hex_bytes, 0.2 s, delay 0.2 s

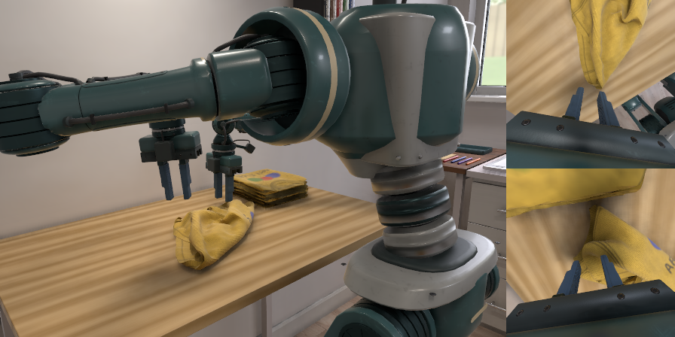R -93 341 1095, -4 100 -3, 67 0 -74, 38. L -157 233 773, 8 100 1, 99 -8 -14, 26. Base. Camera 1186, -1 23 97, 100 2 0

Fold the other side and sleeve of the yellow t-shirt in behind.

802801842800800800A8589875D7C384A80C684C2A800800800
